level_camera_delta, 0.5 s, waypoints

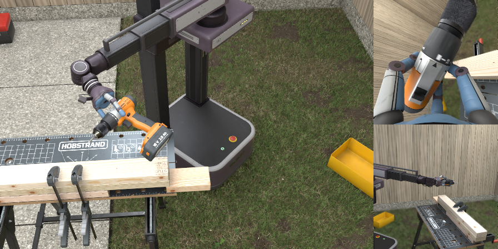R -243 1057 1019, 65 24 -73, -16 97 18, 30, tips 0 -42 152, 6 13 148, -6 12 146. Camera 2145, -1 73 68, 100 1 0

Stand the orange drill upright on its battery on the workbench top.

R500438502500500499485t500515497i494480493m505483494
